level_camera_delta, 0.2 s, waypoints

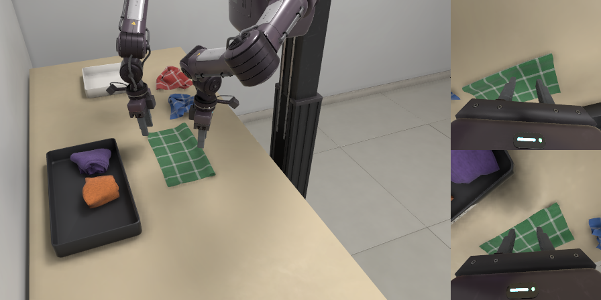R -260 711 1084, 11 99 -1, 9 0 100, 45. L -74 711 1015, -10 99 1, -9 0 -100, 43. Base. Camera 803, 0 60 80, 100 0 0

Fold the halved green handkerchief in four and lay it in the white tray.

R508506488500484500500 L500506521500484501503 B500500500
